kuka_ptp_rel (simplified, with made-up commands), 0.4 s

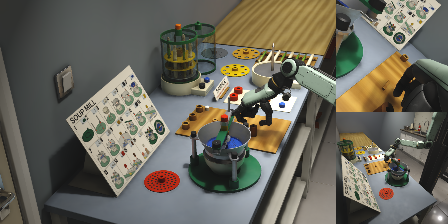R joints 25 -1 98 26 -67 -44, 539 -106 52, 4 1 -100, 96 26 4, 25, tips 22 25 129, 22 87 131, 8 53 90, -13 48 79. Torso joints 826. Base. Camera -66 1457 1059, 46 -74 -49, -87 -50 -6

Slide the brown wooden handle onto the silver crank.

PTP_REL {A1 -0.09, A2 0.01, A3 -3.20, A4 0.61, A5 2.89, A6 -1.49}
GRIP(16.3)
SET_thumb({thumb_x 0.1, thumb_y 2.2, thumb_z 0.0})
SET_index({index_x 0.0, index_y -5.9, index_z 0.0})
